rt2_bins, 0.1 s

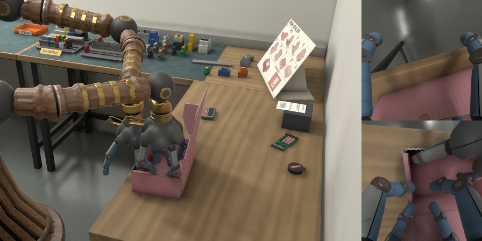R 832 -100 952, 0 12 -99, 67 74 9, 48, tips 0 -33 177, 35 0 179, 0 35 179, -35 2 177. L 712 -16 861, 7 -2 -100, -46 88 -5, 195, tips 0 110 179, 110 0 179, 0 -113 177, -110 -1 179. Base. Camera 1183 -1114 1707, -25 84 -49, 95 30 2

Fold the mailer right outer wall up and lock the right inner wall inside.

0 128 128 128 128 128 128 187 128 127 129 128 128 128 128 128 128 128 128 128 128 128 128 128 128 128 0 128 128 128 128 128 128 128 128 128 128 128 128 128 128 128
